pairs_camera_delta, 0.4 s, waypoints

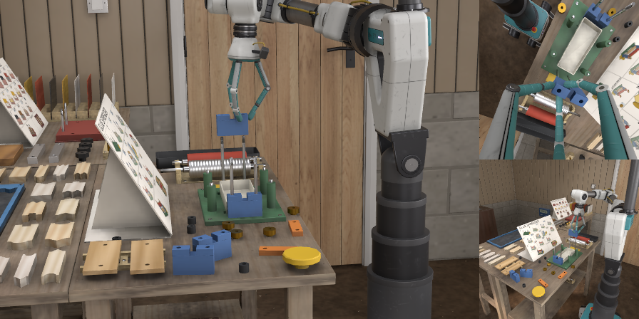R 8 -111 2053, -2 98 22, -99 0 -11, 23, tips 0 -16 198, 16 9 199, -16 10 199. Base. Camera 588, -2 -97 -24

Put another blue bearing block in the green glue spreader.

position x=+1 y=+12 z=+3 grip=-15 thumb thumb_x=+0 thumb_y=+6 thumb_z=-2 index index_x=-15 index_y=-5 index_z=-5 middle middle_x=+15 middle_y=-7 middle_z=-5 | base forward=+0 left=+0 turn_left=+0.0
